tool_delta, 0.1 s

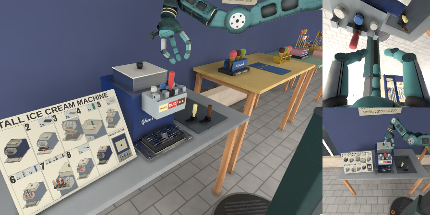R 83 201 809, 39 90 -19, 80 -23 56, 45, tips 0 -31 153, 27 16 153, -27 15 152. Base. Camera 1312, 2 47 88, 100 -5 0

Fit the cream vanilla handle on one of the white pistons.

R500500500500500500501t500500500i500500500m500500500 B491500462
